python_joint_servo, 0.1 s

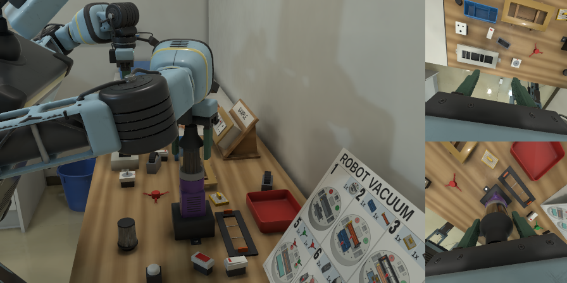R joints 129 0 -88 82 -80 93 -163, 472 74 986, 0 0 -100, 90 -43 1, 68. L joints 90 100 -34 132 -67 107 -137, 290 426 1045, 0 0 -100, 9 -100 0, 70. Torso joints 380. Base. Camera 464 -790 1351, 6 93 -37, 100 -6 0
right.servo_j([2.259, 0.006, -1.542, 1.423, -1.400, 1.630, -2.845])
right.gripper.move(0.068)
left.servo_j([1.578, 1.751, -0.590, 2.307, -1.165, 1.866, -2.394])
left.gripper.move(0.070)
torso.move(0.380)
base.move(0.000, 0.000, 0.000)

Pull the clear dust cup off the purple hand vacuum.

right.servo_j([2.259, 0.006, -1.543, 1.422, -1.400, 1.629, -2.820])
left.servo_j([1.551, 1.503, -0.507, 2.242, -1.242, 2.010, -2.251])
